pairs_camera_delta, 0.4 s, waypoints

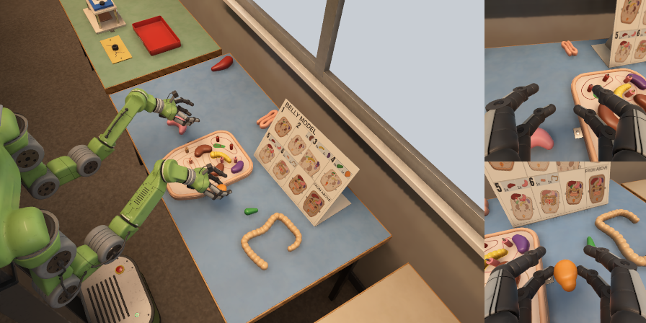R -72 94 1453, 74 24 62, 24 77 -59, 58, tips 18 -37 147, 18 37 147, -18 25 147, -18 -25 148. L -218 -201 1638, 77 15 62, 32 76 -57, 82, tips 18 49 147, 18 -49 147, -18 -23 147, -18 22 147. Base. Camera 1316, 0 -61 -79

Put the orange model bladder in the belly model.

R: position x=-1 y=-1 z=+0 rotation rx=+0.0 ry=+0.1 rz=+0.0 grip=-1 thumb thumb_x=+0 thumb_y=+1 thumb_z=+0 index index_x=+0 index_y=+0 index_z=+0 middle middle_x=+0 middle_y=-15 middle_z=-4 ring ring_x=+0 ring_y=+16 ring_z=-4 | L: position x=-1 y=-1 z=+0 rotation rx=+0.0 ry=+0.1 rz=+0.0 grip=+1 thumb thumb_x=+0 thumb_y=+0 thumb_z=+0 index index_x=+0 index_y=+0 index_z=+0 middle middle_x=+0 middle_y=+0 middle_z=+0 ring ring_x=+0 ring_y=+0 ring_z=+0 | base forward=-61 left=+99 turn_left=+0.0
